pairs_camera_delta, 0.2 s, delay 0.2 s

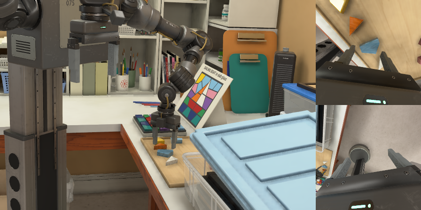R -144 -72 1055, -5 97 25, -59 18 -79, 110. L 26 154 1855, -5 97 25, 85 17 -49, 75. Base. Camera 673, 5 -97 -25

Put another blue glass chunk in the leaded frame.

R: position x=+0 y=+0 z=+0 | L: position x=+0 y=+11 z=+3 rotation rx=+0.0 ry=+0.1 rz=+0.1 | base forward=+0 left=+0 turn_left=+0.0
